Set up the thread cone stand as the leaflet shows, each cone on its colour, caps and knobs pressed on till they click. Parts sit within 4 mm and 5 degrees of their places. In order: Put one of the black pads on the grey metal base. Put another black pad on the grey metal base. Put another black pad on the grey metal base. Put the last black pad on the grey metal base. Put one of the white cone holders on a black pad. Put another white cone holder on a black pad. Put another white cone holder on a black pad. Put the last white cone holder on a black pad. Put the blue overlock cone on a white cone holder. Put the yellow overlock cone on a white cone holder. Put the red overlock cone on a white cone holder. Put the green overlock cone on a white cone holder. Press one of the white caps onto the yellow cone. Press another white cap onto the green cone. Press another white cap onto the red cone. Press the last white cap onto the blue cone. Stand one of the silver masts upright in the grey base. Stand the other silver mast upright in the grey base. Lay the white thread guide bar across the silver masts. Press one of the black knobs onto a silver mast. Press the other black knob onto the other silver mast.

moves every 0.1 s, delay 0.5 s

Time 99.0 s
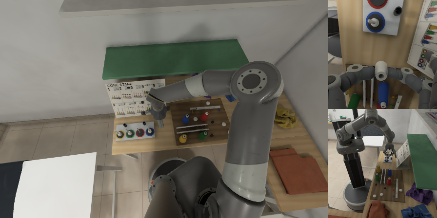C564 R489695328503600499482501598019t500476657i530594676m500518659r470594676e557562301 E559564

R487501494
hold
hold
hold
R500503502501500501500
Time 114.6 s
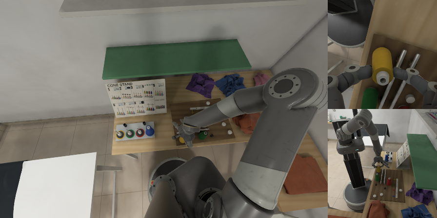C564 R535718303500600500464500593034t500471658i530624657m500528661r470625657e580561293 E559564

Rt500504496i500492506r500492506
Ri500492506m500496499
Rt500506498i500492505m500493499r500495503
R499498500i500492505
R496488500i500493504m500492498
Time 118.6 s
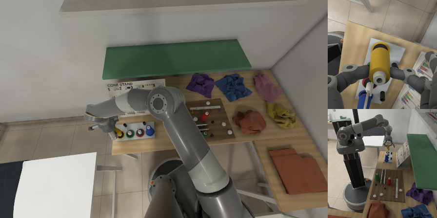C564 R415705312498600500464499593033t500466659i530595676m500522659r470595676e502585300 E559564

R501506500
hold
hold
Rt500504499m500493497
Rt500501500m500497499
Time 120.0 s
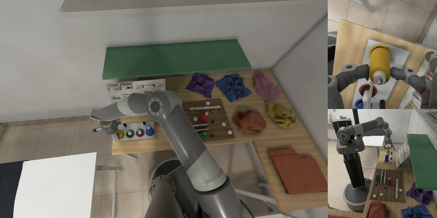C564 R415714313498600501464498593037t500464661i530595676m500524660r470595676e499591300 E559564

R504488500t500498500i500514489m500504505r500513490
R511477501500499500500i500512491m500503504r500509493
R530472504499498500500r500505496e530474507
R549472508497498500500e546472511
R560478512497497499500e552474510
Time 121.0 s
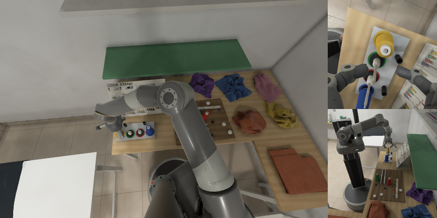C564 R428702315497600500462499593053t500461663i530625657m500537664r470624657e512580303 E559564

R565502517499498500500
R565504517499498500500
R565505516499498499500e544497492
R565506515500498499500e543499490
R565506514500498500500
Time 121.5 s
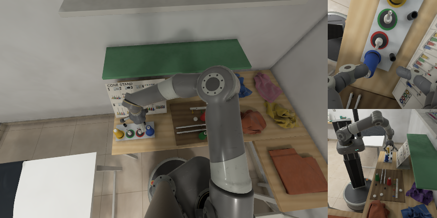C564 R464698324498600497457502590053t500461663i530624657m500537664r470624657e542570305 E559564

R565505514
R565505513500499499500
R565506512501498499500e536501484
R565505512e537503483
R566505511501499499500
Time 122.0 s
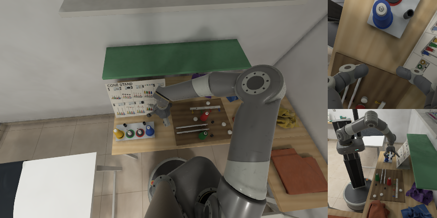C564 R500700333498600496454503589053t500461663i530624657m500537664r470624657e568566301 E559564

R566505511501499499500
R566505510501499499500
R564504509502499499500e528506481
R560504508502499499500
R546503505
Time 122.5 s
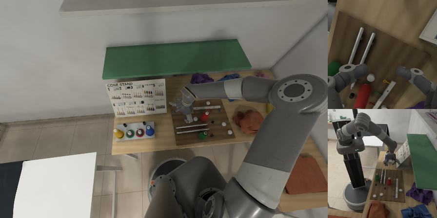C564 R536703340498600496451502587053t500461663i530624657m500537664r470624657e589566292 E559564

R529502504501500499500
R514501502
hold
hold
hold
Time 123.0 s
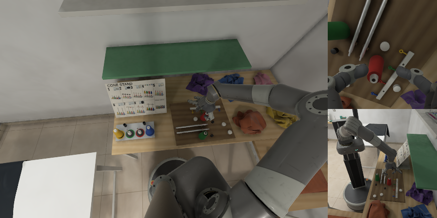C564 R572705346499600499449500586053t500461663i530624657m500537664r470624657e605569282 E559564

hold
R499513500
R499526500
R499527500
R500520500
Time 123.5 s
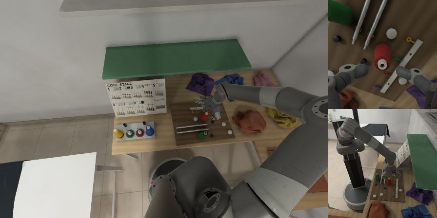C564 R580706347500600500449500586053t500461663i530624657m500537664r470624657e608570280 E559564

R500510499
R500503500
hold
Rt500502497m500496496
Rt500512495m500488495
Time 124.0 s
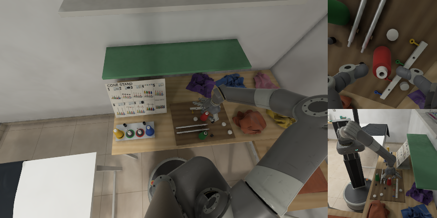C564 R580714347500600499449500586053t500461663i530624657m500537664r470624657e607575283 E559564

hold
Rm500490498
Rm500495500
Rt500492503m500497499
Rt500494503i500497502m500494498r500495505
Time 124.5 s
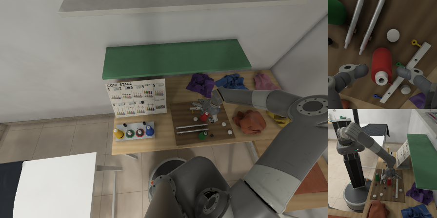C564 R580717347500600500449500586052t500461662i530624657m500537664r470624657e607577284 E559564

Rt500497501i500492506m500492496r500493506
Rt500501500i500492507m500494497r500493506
Rt500504496i500492506m500494498r500492506
Ri500492506m500496499r500492506
Rt500504496i500491506r500492506
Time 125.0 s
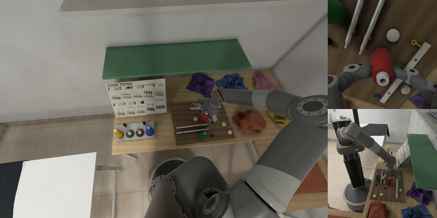C564 R580717347500600500449500586035t500469659i530624657m500527661r470624657e607577284 E559564

Rm500495499r500492505
R500497500t500506498i500501499m500492498r500492505
R497488499r500493504e501493496
R491477498m500491498r500493504e499485494
R474471497500499500500e490478497
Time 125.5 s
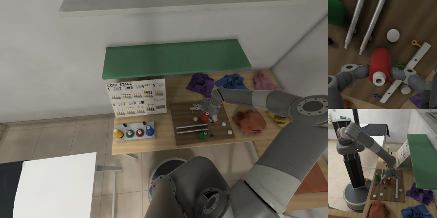C564 R580717347500600500449500586034t500466659i530612667m500523659r470614665e607577284 E559564

R455470495500498499500t500506498m500491497r500495503e480476503
R442473493500497499500
R439478492499497500500
R438482491499497501500
R438483491
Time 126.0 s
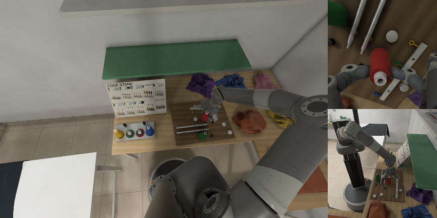C564 R578712346500600500449500586033t500466658i530602674m500523660r470604672e607574282 E559564

R437483489500498500500e472491512
R437483488500497500500
R438484488500497501500
R438483488499497501500
R438483486499497500500
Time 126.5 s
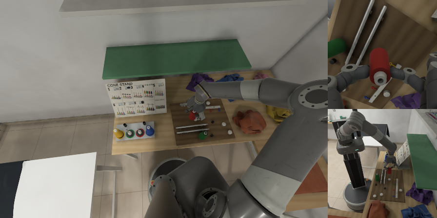C564 R548699343500600500445500583033t500466658i530602674m500522660r470599675e593562286 E559564

R438483485500498500500e466496509
R439483485501498501500t500506498m500491495e466498508
R439484484500497501500e464499507
R439486482e461501507
R439489480500498500500e460503506
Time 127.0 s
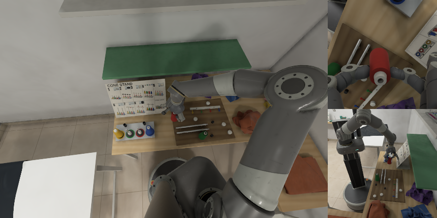C564 R513690336500600500440500580033t500466658i530602674m500522660r470599675e575557293 E559564

R441496478500497501500e459507506
R446502476e461510506
R460504481500499501500e469509504
R475503488501499501500e480506502
R489502494
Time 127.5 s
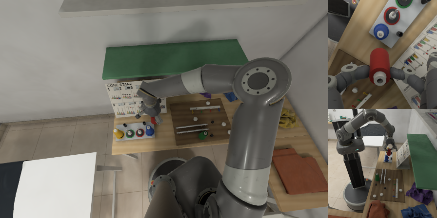C564 R479681327500600500437501578033t500466658i530602674m500522659r470599675e554556297 E559564

R497500498500499501500
hold
R501499501500500500500
R501500500
R501503501501500502500t500505499m500491496
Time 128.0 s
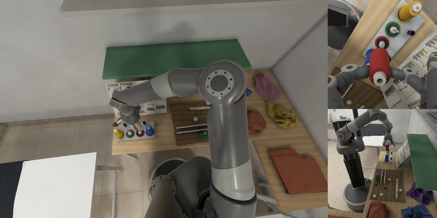C564 R454681316500600500435500576033t500466658i530602674m500522659r470599675e536560299 E559564

R501507501502500503500
R501515500
R500523499501500501500
R499532500
R500537500
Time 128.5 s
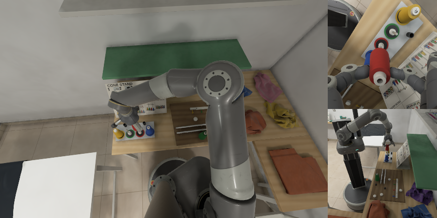C564 R453681316500600500434500575033t500466658i530602674m500522659r470599675e535560299 E559564

R500537500e493525511
R501534500
R501525500
R500516499
R500512499
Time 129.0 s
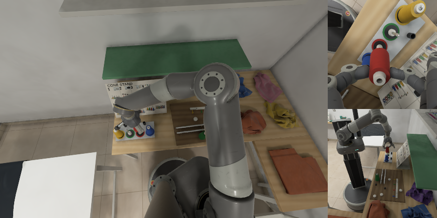C564 R453692317497600502434496575033t500466659i530602674m500522659r470599675e534565302 E559564

R500511500
R500511500
R500510499
hold
R500501500
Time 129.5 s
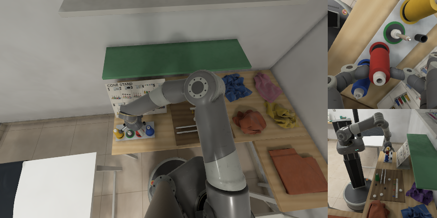C564 R453708316497600502434496575033t500466659i530602674m500522659r470599675e530575306 E559564

hold
hold
Rt500505499i500505497m500493497
Rt500502500i500502499m500497499
Rt500499501i500501500m500501500
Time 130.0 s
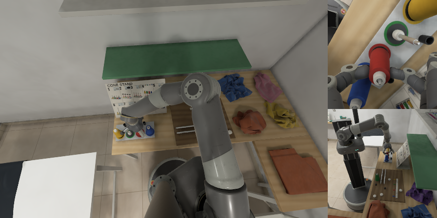C564 R453714316497600502434496575033t500466659i530602674m500522659r470599675e529579307 E559564

Rt500498503i500499501m500502500
Rt500498505m500503500
Rt500497507m500504500
Rt500497505i500504498m500506500r500505497
Rt500498502i500509494m500509500r500512493
Rt500500496i500511493r500518488
Rt500502494i500515489r500518487
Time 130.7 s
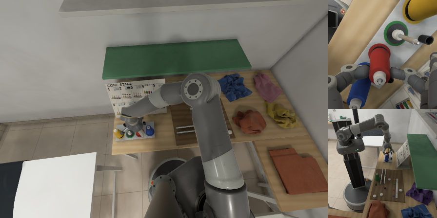C564 R453714316497600502434496575036t500465660i530603673m500524660r470599675e528579307 E559564

R501498500t500501496i500514489m500505505
R504489500t500499499i500512490r500509493
R511479500499500501500m500503504r500506495
R530474501497500502500
R549476503496501502500t500499500i500502498
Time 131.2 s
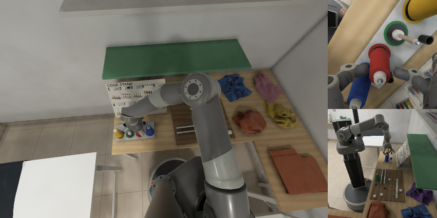C564 R453714316497600502434496575048t500461665i530608670m500532660r470608670e528579307 E559564

R560484503495501503500r500501499e561485494
R564493501494501503500t500499500e564493493
R565498499495501502500e561495489
R565501498496501502500
R565502496496501502500
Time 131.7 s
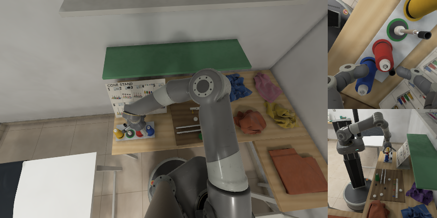C564 R459706317495600501434496575053t500462662i530624658m500537665r470623658e537572306 E559564

R565503495496501502500
R565503494496501502500
R565503493496501501500
R565503493497502501500e545500470
R564504492498502501500e544502467
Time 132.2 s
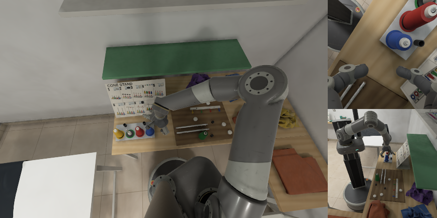C564 R494702317490599493436499577054t500461662i530625657m500537665r470624657e570566300 E559564

R564504492499502501500
R564503491499502501500
R562503492499502501500
R558504493499502501500
R544504494
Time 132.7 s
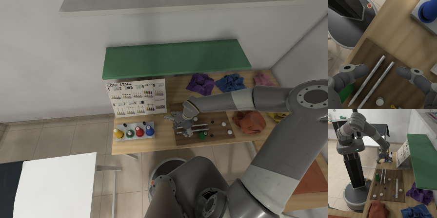C564 R530703314486598487437501578054t500460662i530625657m500537665r470624657e598565285 E559564

R528503497500501500500
R512502499
R504500500
hold
hold
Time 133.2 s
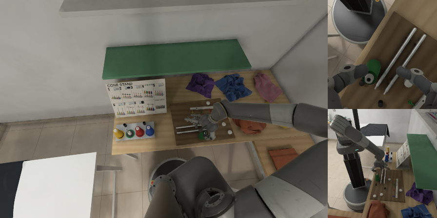C564 R564705309482597486440500580054t500460662i530625657m500537665r470624657e617565265 E559564

hold
hold
R499514500e503512506
R498527500e505521512
R499528500
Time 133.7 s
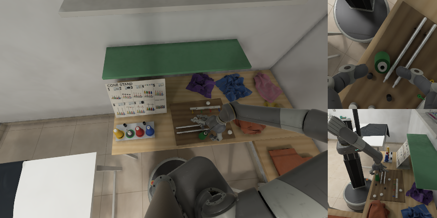C564 R572706309482597487441500581054t500460662i530625657m500537665r470624657e620565261 E559564

R500520500
R499510499
R500503499
R500500500
Rt500503497m500496495
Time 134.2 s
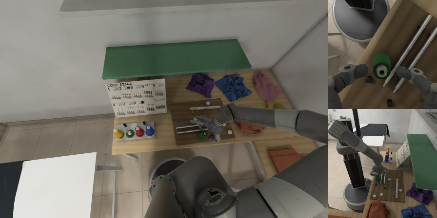C564 R571713309482597486441500581054t500460662i530625657m500537665r470624657e621570264 E559564

Rt500512496m500488496
hold
Rm500490499
hold
Rt500492503i500499501m500497498
Rt500494503i500495504m500494497r500495504
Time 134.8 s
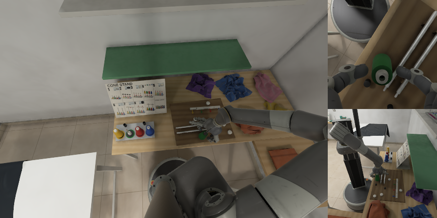C564 R572718308482597486441500581053t500461662i530625657m500537664r470624657e621574266 E559564

Rt500498501i500493506m500492496r500493506
Ri500492506r500492506
Rt500504496i500492506m500494498r500492506
Ri500492506r500492506
Ri500492505r500492505
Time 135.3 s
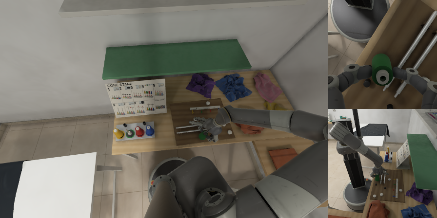C564 R571718309482597487441500581035t500469659i530625657m500527661r470624657e621574266 E559564

Ri500492505r500492505
R499498500i500492505r500492505
R497487500i500492505r500492505
R490476501i500492505r500492504
R471470503i500491504r500491504
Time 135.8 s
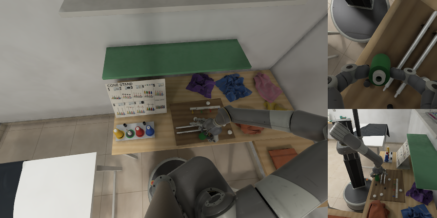C564 R571718308482597486441500581034t500466659i530614665m500523659r470614665e621574267 E559564

R451468505i500492504m500494498r500492504
R440472506e474484520
R436477506e473490524
R435479505e471493526
R435480504e469492525
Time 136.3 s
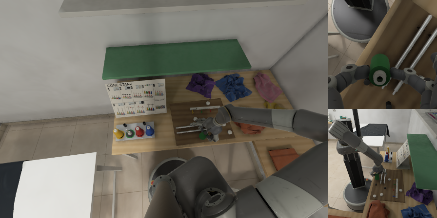C564 R569712309482597487441500581034t500466658i530602672m500523659r470602672e619570265 E559564

R434480503e466494525
R434480502e465496524
R435480502e462497523
R435480501500501501500e462497521
R434480500e460498519
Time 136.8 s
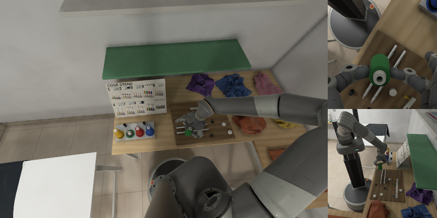C564 R537698312482598487441500581034t500466658i530595676m500522659r470594676e605561276 E559564

R434481500500501500500e458499518
R434483500500502500500
R434486501500502501500
R433491501500502501500
R432496501501503501500e450513515
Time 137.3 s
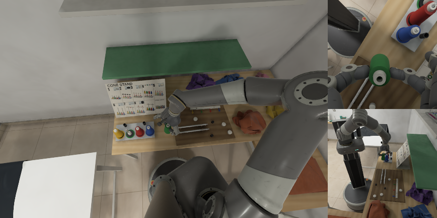C564 R501687313482597486442501581034t500466658i530595676m500522659r470594676e584558289 E559564

R434502502501503501500
R439507503501503501500
R453507503
R469505502501502501500
R486502501t500503499m500494497
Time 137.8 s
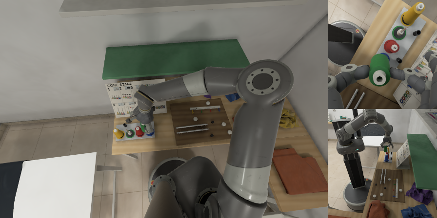C564 R463678313482597486444502583034t500466658i530594676m500522659r470594676e557559299 E559564

hold
hold
hold
hold
hold
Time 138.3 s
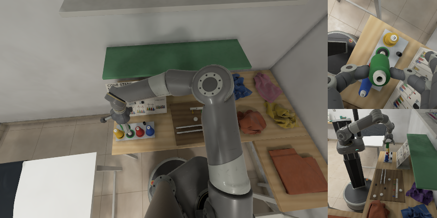C564 R434681314482598487448501586034t500466658i530595676m500522659r470594676e533568303 E559564

R500509500501500501500
R500521500
R500532500
R500539500e492524509
R500541500e492527509
